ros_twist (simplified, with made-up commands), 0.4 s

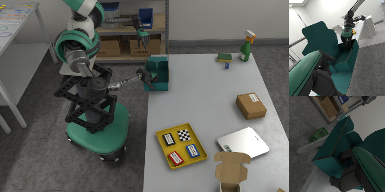R 466 -125 787, 33 -1 -94, 3 100 0, 22, tips 15 28 124, 24 65 125, 6 65 125, -10 40 62, -21 39 58. L 380 215 864, 5 -46 -89, -48 76 -42, 71, tips 15 12 123, 15 -105 124, 6 -44 75, -10 -40 66, -22 -39 59. Base. Camera 534 -1371 1917, -8 71 -70, 100 5 -6

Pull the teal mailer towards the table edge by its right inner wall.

right_twist: {linear: {x: 0.006, y: 0.001, z: 0.047}, angular: {x: -0.01, y: 0.15, z: 0.04}}
right_gripper: {position: 0.030}
right_thumb: {thumb_x: 0.000, thumb_y: -0.008, thumb_z: 0.000}
right_index: {index_x: 0.000, index_y: 0.008, index_z: 0.000}
right_middle: {middle_x: 0.000, middle_y: 0.011, middle_z: 0.000}
right_ring: {ring_x: 0.000, ring_y: -0.001, ring_z: 0.013}
right_little: {little_x: -0.001, little_y: 0.000, little_z: 0.004}
left_twist: {linear: {x: 0.000, y: 0.000, z: 0.000}, angular: {x: 0.00, y: 0.00, z: 0.00}}
left_gripper: {position: 0.071}
left_thumb: {thumb_x: 0.000, thumb_y: 0.000, thumb_z: 0.000}
left_index: {index_x: 0.000, index_y: 0.000, index_z: 0.000}
left_middle: {middle_x: 0.000, middle_y: 0.000, middle_z: 0.000}
left_ring: {ring_x: 0.000, ring_y: 0.000, ring_z: 0.000}
left_little: {little_x: 0.000, little_y: 0.000, little_z: 0.000}
cmd_vel: {linear: {x: 0.000, y: 0.000}, angular: {z: 0.000}}
